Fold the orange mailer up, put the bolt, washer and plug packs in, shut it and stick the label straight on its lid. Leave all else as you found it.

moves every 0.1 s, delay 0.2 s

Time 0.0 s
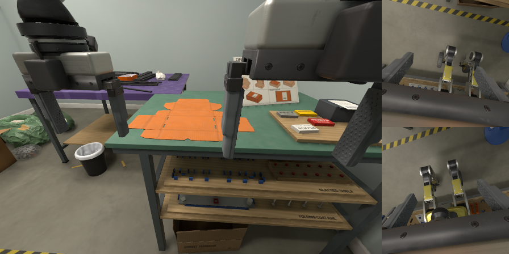C528 R525528284500600500599500490110e593486263 L454536311500600500600500490110e396492270 E506528

hold
R500499500 L500499500
R500495500e500495500 L500495500e500495500
R500490500e500489500 L500490500e500490500
R500485500e500484500 L500485500e500485500
R500482500e500481500 L500482500e500481500
R500477500e500479500 L500477500e500478500
R500473500e499478500 L500473500e501477499
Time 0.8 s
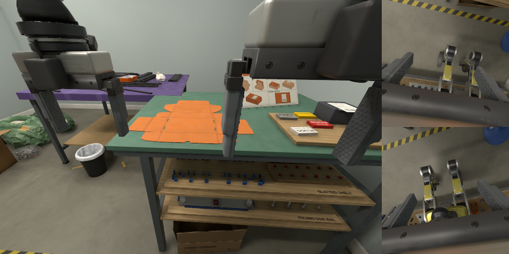C528 R525528284500600500599500490110e593486262 L454536311500600500599500490110e396492270 E506528

R500475500e499478500 L500475500e501478499
R500478500e500479500 L500478500e500479500
R500480500e500479500 L500480500e500479500
R500480500e500479500 L500480500e500479500
R500479500e500479500 L500479500e500479500
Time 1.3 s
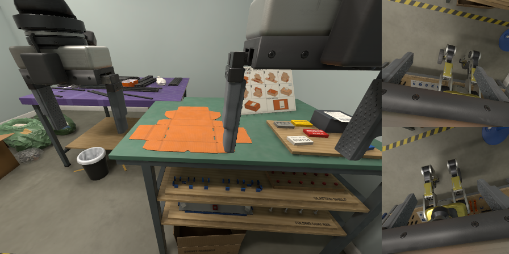C528 R525526284500600500599500490110e592486262 L454534311500600500599500490110e396492269 E506528

R500480500e500479500 L500479500e500479500
R500479500e500479500 L500479500e500479500
R500480500e500479500 L500480500e500479500
R500479500e500479500 L500479500e500479500
R500479500e500479500 L500479500e500479500
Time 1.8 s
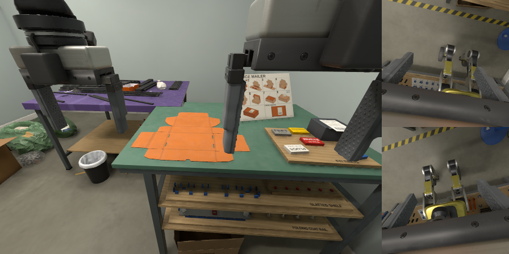C528 R525527284500600500599500490110e592486262 L454534311500600500599500490110e396491269 E506528

R500479500e500479500 L500480500e500479500
R500480500e500479500 L500480500e500479500
R500480500e500479500 L500479500e500479500
R500479500e500479500 L500479500e500479500
R500479500e500479500 L500479500e500479500
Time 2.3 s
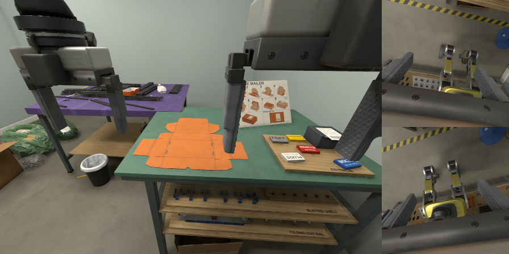C528 R525527284500600500599500490110e592486262 L454535311500600500599500490110e396491269 E506528

R500479500e500479500 L500479500e500479500
R500480500e500479500 L500480500e500480500
R500480500e500480500 L500480500e500480500
R500480500e500480501 L500480500e500480500
R500481500e500480501 L500481500e500480501
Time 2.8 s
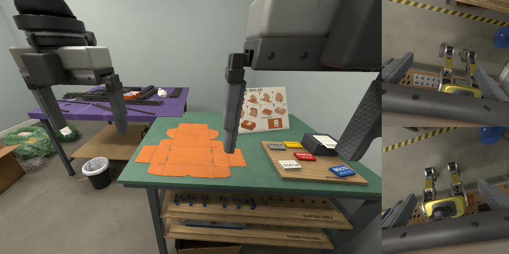C528 R525527284500600500599500490110e592485262 L454535311500600500599500490110e396491269 E506528

R500485500e501480501 L500485500e499481501
R500490500e501485500 L500490500e499486501
R500494500e500493500 L500495500e499493500
hold
hold
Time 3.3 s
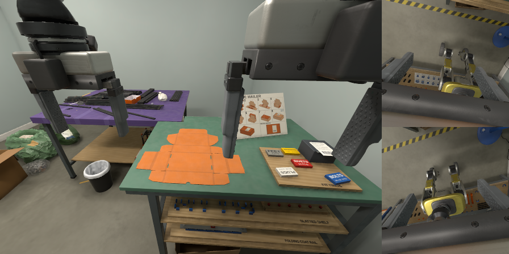C528 R525529284500600500599500490110e593486263 L454536311500600500600500490110e396492270 E506528

hold
hold
E490507
E466524
R500500500 E438543
E422555
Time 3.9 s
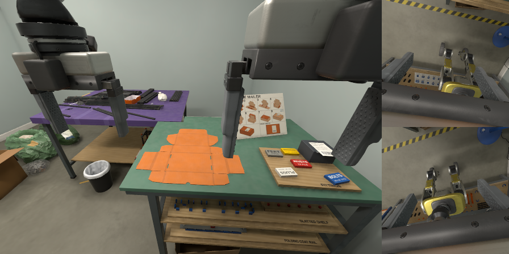C528 R525528284500600500600500491110e592486263 L454536310500600500600500491110e396492269 E505528

E428550
hold
hold
hold
hold
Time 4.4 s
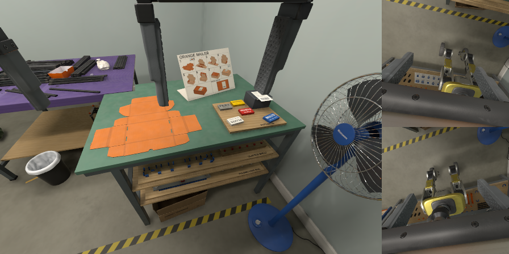C541 R505524291500600500597500524110e576481293 L430532292500600500597500524110e389487234 E486542

hold
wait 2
B500500499
B500500491
B500500479
B500500466
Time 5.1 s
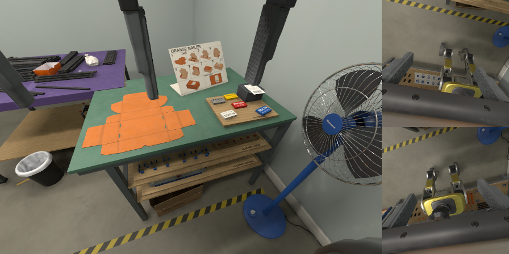C542 R504523291500600500597500526110e575481295 L429531291500600500596500526110e389487231 E485543

B500500454
R501500500 L501500501 B500500443
B500500435
B500500429
B500500425
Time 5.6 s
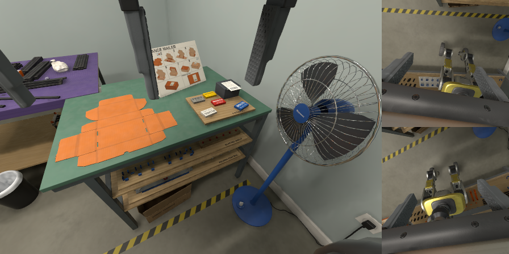C542 R504523291500600500597500526110e573481297 L429531291500600500596500526110e389487229 E485543

B500500424
B500500425
B500500428
B500500434
B500500442
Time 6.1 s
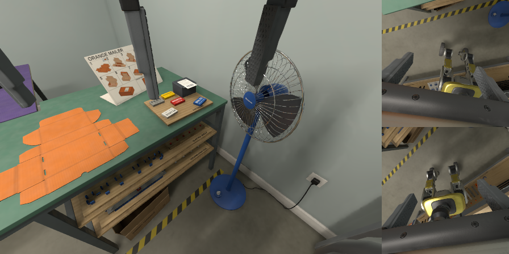C543 R504523291500600500597500526110e573481297 L429531291500600500596500526110e389487229 E485543

B500500451
B500500463
B500500476
L499500499 B500500489
R499500500 B505500497
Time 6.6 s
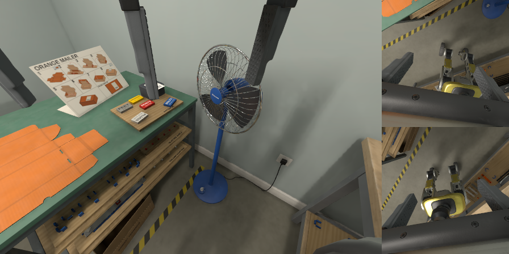C543 R504523291500600500596500526110e574481296 L429531291500600500596500526110e389487231 E485543

B514500501
B526500501
B537500500
B548500500
B555500500
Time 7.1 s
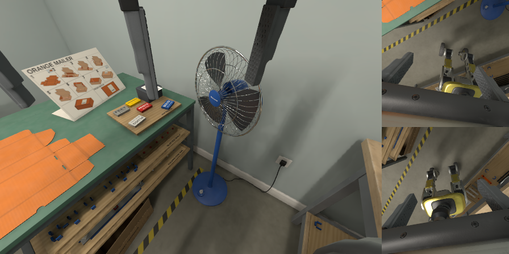C542 R504523291500600500597500526110e575481294 L429531291500600500596500526110e389487230 E485543

B561500500
B564500500
B566500500
B565500500
B562500500
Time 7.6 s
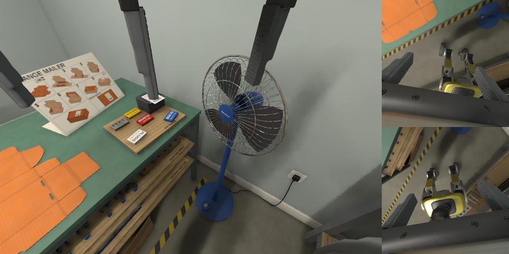C542 R504523291500600500597500526110e576481292 L429531291500600500596500526110e390487228 E485543

B556500500
B549500500
B540500500
B529500500
B518500500
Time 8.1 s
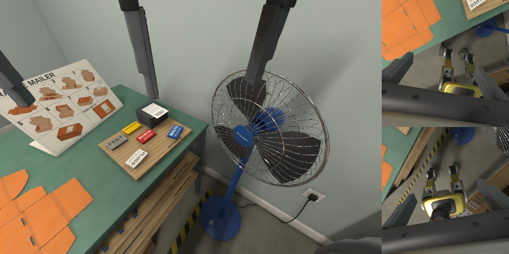C543 R504523291500600500597500526110e575481293 L429531291500600500596500526110e389487229 E485543

B507500501
B500500506
B499500514
B500500525
R499500501 L499500500 B500500535
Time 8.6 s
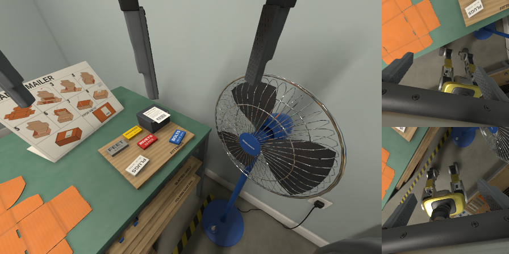C542 R504523291500600500596500526110e575481295 L429531291500600500596500526110e389487232 E485543

B500500544
B501500552
B501500560
R499500501 B500500566
L499500500 B500500571
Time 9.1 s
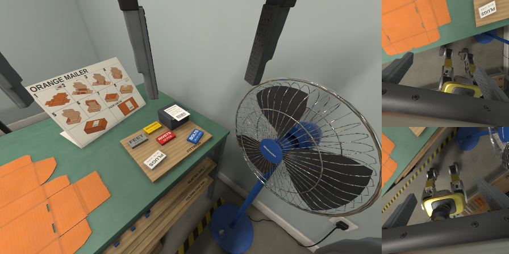C542 R504523291500600500596500526110e576481294 L428531290500600500596500526110e389487234 E485543

B500500576
B500500579
B500500581
L500500499 B500500581
B500500581
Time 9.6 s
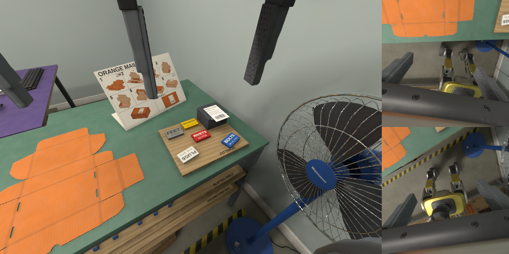C543 R504523291500600500597500526110e577481293 L428531290500600500596500526110e389487234 E485543

B500500579
B500500575
B500500570
B500500565
B500500559
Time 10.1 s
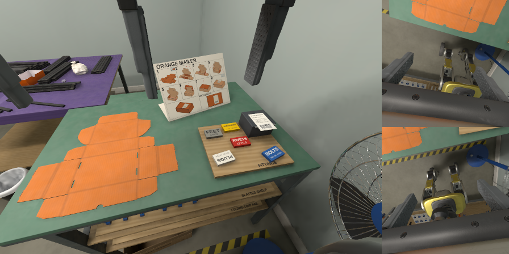C543 R504523291500600500597500526110e576481293 L428531290500600500596500526110e389487234 E485543

B500500552
L501500501 B500500543
B500500534
B500500524
B500500514
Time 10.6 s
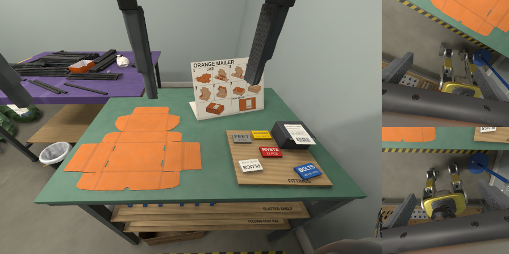C542 R504523291500600500597500526110e575481294 L428531290500600500597500526110e389487233 E485543

R501500500
hold
L501500501
hold
hold
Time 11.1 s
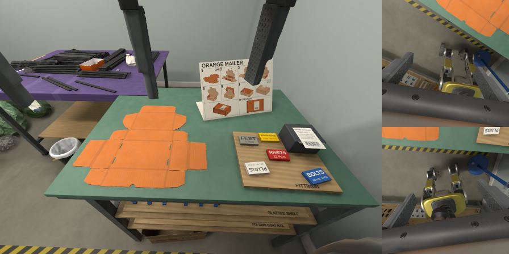C543 R504523291500600500597500526110e575481295 L428531291500600500596500526110e389487231 E485543

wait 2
L497501502501500500500
L493502504503500501500
L489503507504500501500
L486504510506500502500e498501493
L481506512507500503500e498501490
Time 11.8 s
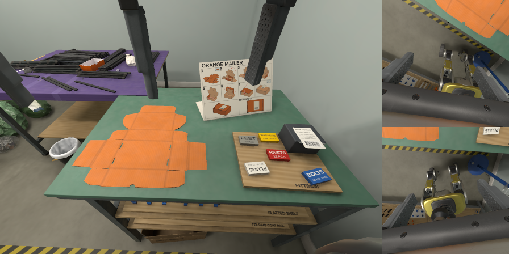C543 R504523291500600500597500526110e575481295 L427532292500600502596500526110e388487231 E485543

L477506513509500503500e496503488
L473506515510501504500e493506487
L468507517512502505500e493507486
L464508517512503506500e493508484
L461508516513504508500e492510484
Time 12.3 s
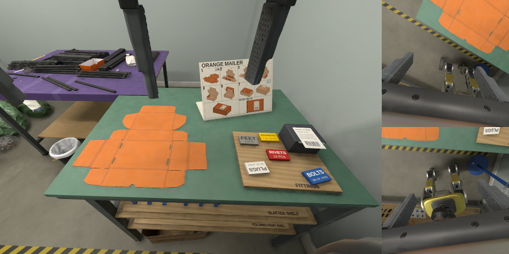C542 R504523291500600500596500526110e575481295 L416534298495599516597501526110e386489226 E485543

L459509516513505510500e491512483
L457510516513506511500e492513483
L456511514513508512500e492515482
L457511513513510513500e491518481
L460513512512511515500e491520482
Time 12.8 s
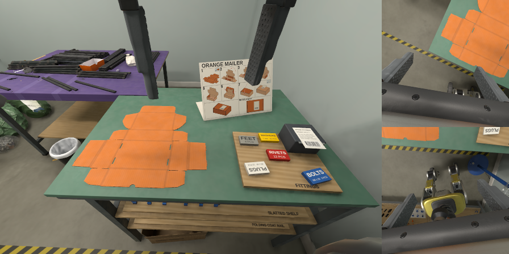C542 R504523291500600500597500526110e575481295 L395539307483590539598511519110e382495217 E485543

L465515511511513517500e491523483
L471516511511516518500e491525484
L478518511511519519500e492527485
L485518513510521520500e492528487
L494517515510524523500e493530490
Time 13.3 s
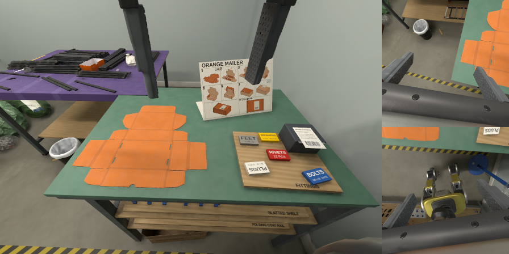C543 R504523291500600500596500526110e575481295 L375547314472572563593536501110e377506208 E485543

L501512517512526526500e494532492
L507506519513528530500e495533496
L511499521514528535500e495534498
L515494521516528539500e496532502
L519490521517528543500
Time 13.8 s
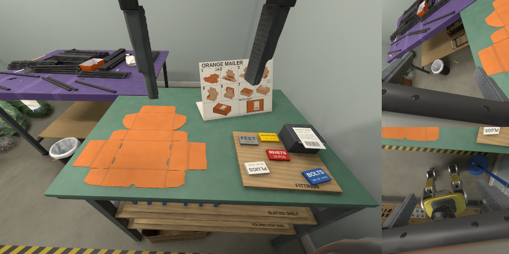C542 R504523291500600500597500526110e575481295 L373554322481545587561575475110e373523203 E485543

L524491519517528546500
L529493517517527549500
L534498515517527551500
L540504512518527553500
L544514509518527553500
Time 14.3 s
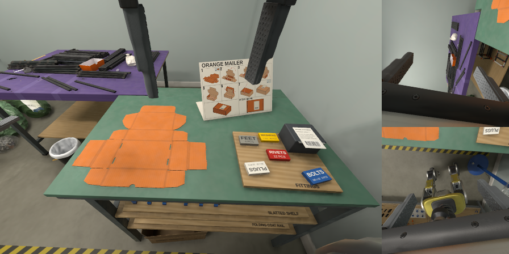C542 R504523291500600500597500526110e575481295 L384550332510510599475597492110e372539206 E485543

L546523505518528552500
L546529502517529552500e501511525
L544536498517530551500e501505526
L539540495516532549500e502505527
L532545492515533547500e503504528
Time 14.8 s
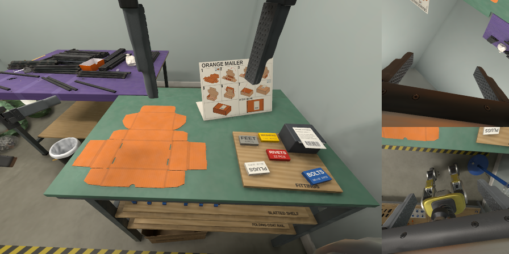C543 R504523291500600500596500526110e575481295 L407559337552510585417530548110e372548218 E485543

L523547490514533545500e503499527
L514546489512533543500e504497527
L504544488510533541500e505497527
L495541489507533539500e505494525
L487537489505532536500e505492524
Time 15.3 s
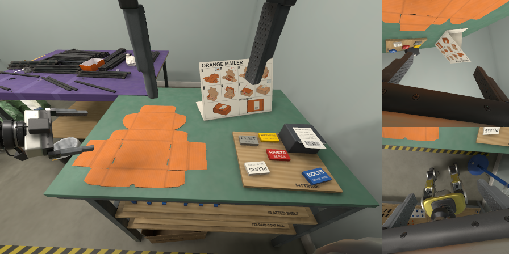C543 R504523291500600500596500526110e575481295 L423583332571547552470454584110e373549233 E485543

L480530490503530534500e505490522
L475524492502528531500e505490519
L472518494500525528500e505490517
L471513494498522526500e505490516
L471507495497520523500e505490515
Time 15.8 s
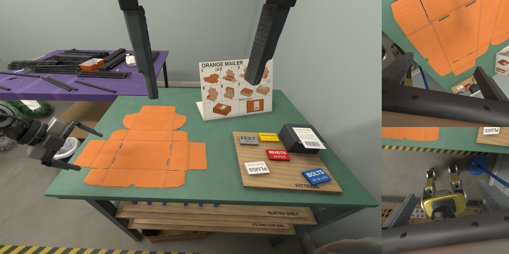C543 R504523291500600500597500526110e575481295 L415601327548585521551454572110e376545245 E485543

L472503497497518520500e505492513
L474501498497515517500e504493510
L478499498496511515500e503491507
L482497499497509512500
L487497499498507509500
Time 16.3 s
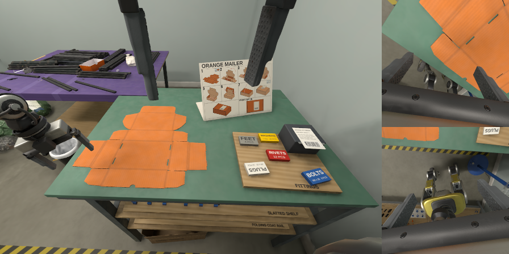C542 R504523291500600500597500526110e575481295 L400605325514599505587485548110e378541252 E485543

L491498499498504505500
hold
L499500500500500501500
hold
hold
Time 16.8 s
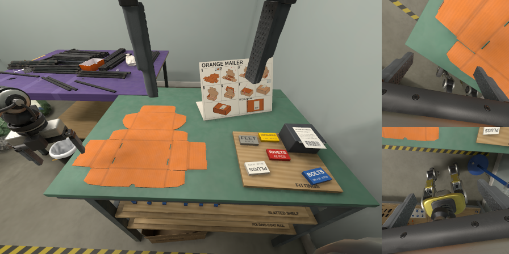C542 R504523291500600500597500526110e575481295 L393603324501600500592500538110e379537254 E485543

R499528509500502500484 L500505500500500500484
R497555517500505500469e502515517 L500511500500500500469
R497567521500506500500e500518519 L500514501
R497566521500506500482e497520519 L500513501500500500484
R497566520500505500500e493522520 L500513499
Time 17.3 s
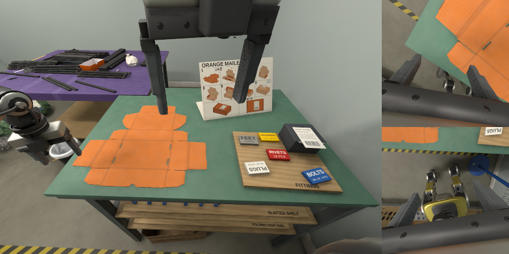C542 R503534295500600500597500523081e575484299 L393606324500600500592500538079e380538254 E485543

R497566520500505500484e491523520 L500513500500500500484
R497566520500506500500e488524520 L500513501
R496566521501506501485e486527520 L500513500500500500484
R496565521501505501500e484528519 L500513500
R496565521501505500484 L500513500500500500485
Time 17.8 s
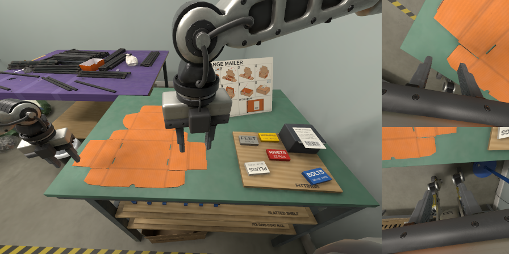C543 R502570306501600499599500512047e571496310 L393613324500600500592500538047e380541255 E485543

R496566521500506500500 L500513500
R496566521500506500484 L500513500500500500484
R497566521501506501500 L500512500
R497561520501505501500e488544509 L500511499
R498538513501503500500e495531505 L500507500
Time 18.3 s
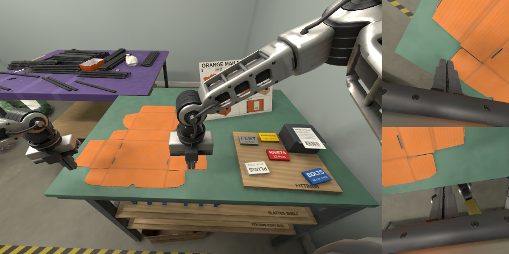C543 R500606317501600499600499502000e561515319 L393620324500600500592500538000e381544256 E485543

Re500514502
R499499501
hold
R500503501 L500503500
R499514501 L500515499
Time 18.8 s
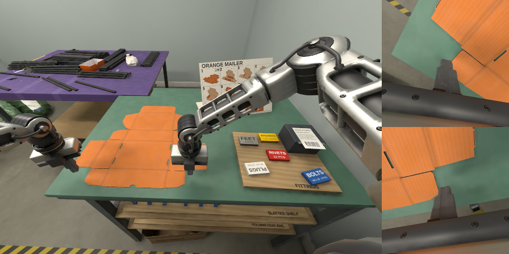C542 R499624322500600500600500497000e558529322 L393624324500600500592500538000e382546257 E485543

R498526500 L501526498
R498525500 L502526499
R497517500 L502517500
R497509500e499512500 L503509500500501500500
R496505499e502512499 L504505500
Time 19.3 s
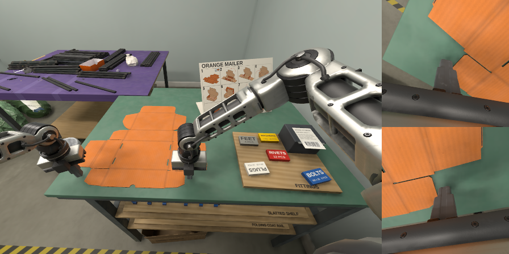C543 R498632322500600500600500497000e556534322 L394632324500600500592500538000e384550258 E485543

R495501500 L505501500500501500500
L507500499500502500500
R508501501500497500500 L515502490500503500500
R520501502500494500500 L525500483500504499500
R527501503500493501500 L534500480500505499500
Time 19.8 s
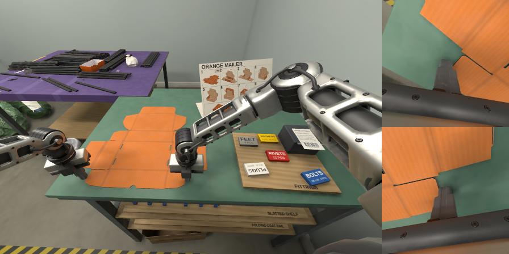C542 R496636322500600500600500497000e555539322 L396636324500600500593501536000e384551259 E485543

R528501504500493501500e529501497 L535500480500505499500
R527501504500492500500e529504495 L535500480500506499500
R528501504500492499500e528502494 L536500479499507498500
R527501505500493500500e526501493 L536500480499507498500
R526501504500493500500e526502492 L535500481500506498500
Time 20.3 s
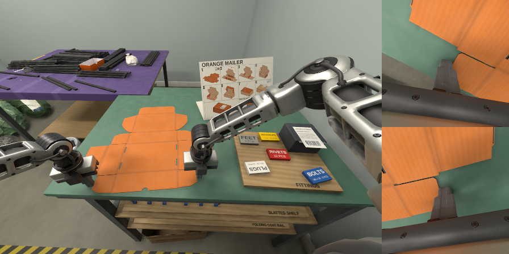C543 R509633324500600500600500509000e568537321 L410633314498600501596501528000e382549255 E485543

R525501504500492500500e526503491 L535500481500502499500
R524501504500492500500e523503491 L534500481500497499500
R518501503500495500500 L527500485500496498500
R511500502500497500500 L518500491500497498500
R508499501 L507498496
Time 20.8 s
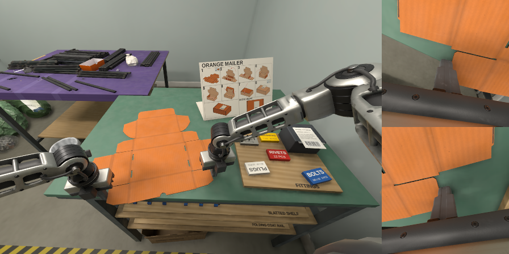C542 R523634326500600500597500523000e582538316 L426634304498600500597502523000e382551255 E485543

R505496502500499500510 L501495497
R497482505 L501483497502500500500
R485471509500500500523 L508473496504500501500
R467476514 L523477493508500502500
R448489518500500502527 L541489490512501501500
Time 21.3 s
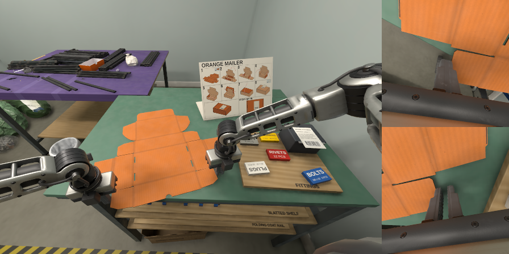C543 R527631328501600500597499526009e585536315 L430631300499600501597501526000e381550253 E485543

R446498523 L542499487514500503500
R447498523500500501525 L543499485515500503500
R448498523 L544498485516500503500
R448499523500500500522 L541501487515500504500
R449500523 L531512491511500503500
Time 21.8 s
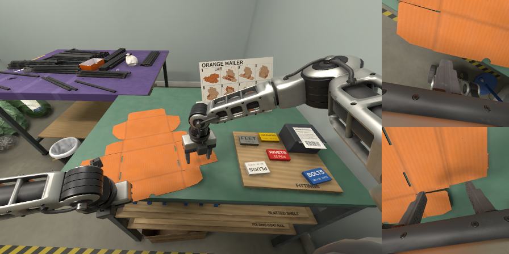C543 R504624338500600500597500525081e566536321 L447625295494597522597500526000e385553259 E485543

R454502520500500500505 L520521494507500502500
R469513514 L510516497
R483522508 L503506499501500500500
R494522504
R499516502
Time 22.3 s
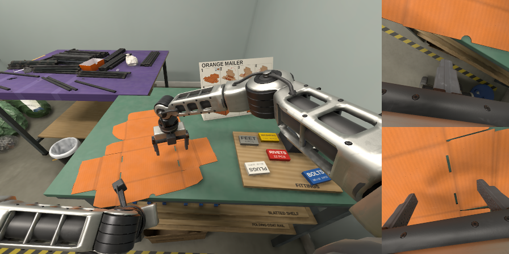C542 R480626348501600499597500526108e540544321 L462630290489591539597500526000e397565267 E485543

R501511501
R501509501
hold
R501508501
hold
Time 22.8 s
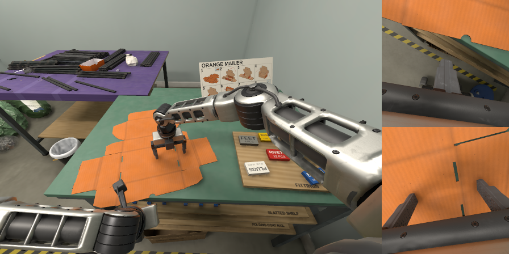C542 R478633350500600500597500526108e535549319 L462630290489591539597500526000e397566267 E485543

hold
L500500501
hold
L500500502
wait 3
R505486498500500500493e509486505 L487486504497500499500
R512468494500500500465e524471508 L473474507494499498500
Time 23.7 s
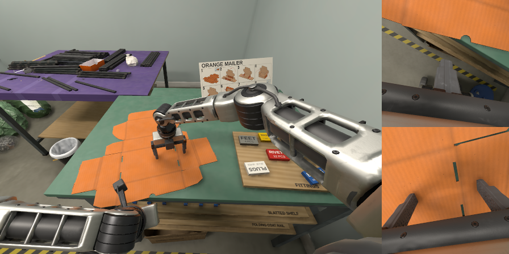C542 R478633350500600500597500526108e536549319 L462630290489591539597500526000e397565267 E485543

R526468486501500500500 L457479510490499497500
R539485476500500500465 L446493511487499497500
R548497472 L439500514486498496500
R551500470500500500467 L439501514486498495500
R551502469 L441501513486498496500
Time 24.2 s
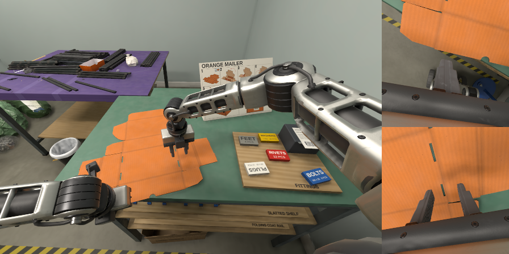C542 R491624342500600500597500526038e550539322 L442624295493597523596500527000e383552257 E485543

R546505472500500500489 L445504512487499497500
R533516480 L460515509490499497500
R519525488 L476526505494500498500
R507524494499500499500e499510500 L491525502
R501517498e493505502 L500517501499501500500
